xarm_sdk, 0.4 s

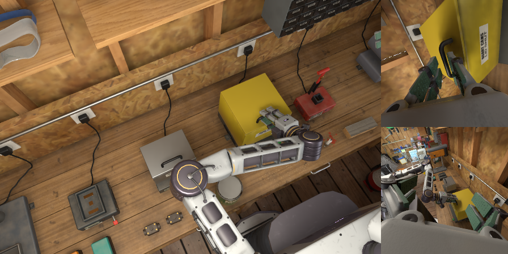R 447 -314 616, 19 92 -35, 83 -33 -44, 112. L 533 -76 267, 82 2 -57, -57 0 -82, 24. Camera 195 371 1308, 37 -14 -92, -43 -90 -3
right.set_servo_cartesian([447.3, -313.7, 616.1, -128.4, -56.0, 21.9])
right.set_gripper_position(849)
left.set_servo_cartesian([532.9, -75.5, 266.8, -124.8, 0.7, -89.2])
left.set_gripper_position(179)

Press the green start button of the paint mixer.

right.set_servo_cartesian([446.9, -313.8, 616.2, -128.6, -56.0, 22.0])
left.set_servo_cartesian([471.4, -95.7, 273.4, -122.3, -0.1, -90.5])
left.set_gripper_position(106)
